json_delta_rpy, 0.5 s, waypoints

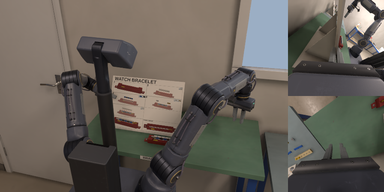R 383 -472 181, 0 0 -100, 41 91 0, 23. L 499 205 159, -17 -94 -29, -87 0 50, 3. Base. Camera -766 -379 887, 84 27 -47, 29 -96 -3

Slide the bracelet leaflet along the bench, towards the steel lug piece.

{"right": {"position": {"x": 0.1, "y": -0.2, "z": -0.1}}, "left": {"position": {"x": 0.1, "y": 4.1, "z": -0.6}, "rotation": {"roll": 0.0, "pitch": 0.1, "yaw": 0.0}, "grip": 0.35}}
